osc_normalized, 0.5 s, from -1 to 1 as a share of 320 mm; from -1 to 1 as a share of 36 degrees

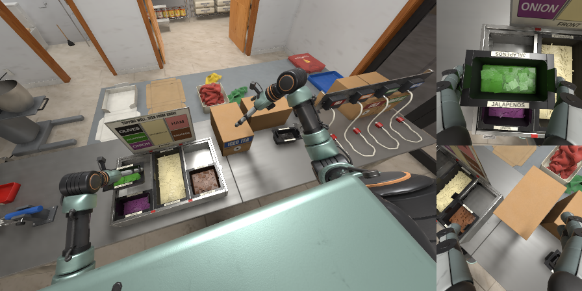R 550 -300 1220, 41 36 -84, 65 -76 -1, 126, tips 0 -89 136, 12 88 137, -12 88 138. L 500 308 1068, 50 -1 -87, -2 -100 -1, 126, tips 0 83 140, 12 -80 142, -12 -82 141. Base. Camera 120 -27 1689, 53 -17 -83, -31 -95 0

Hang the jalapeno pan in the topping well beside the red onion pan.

[0.000, 0.005, 0.001, 0.000, 0.000, 0.000, -1.00, 0.000, 0.000, 0.000, 0.000, 0.000, 0.000, 0.000, 0.000, 0.000, 0.000, 0.004, -0.001, 0.000, 0.000, 0.000, -1.00, 0.000, 0.000, 0.000, 0.000, 0.000, 0.000, 0.000, 0.000, 0.000, 0.000, 0.004, -0.001]
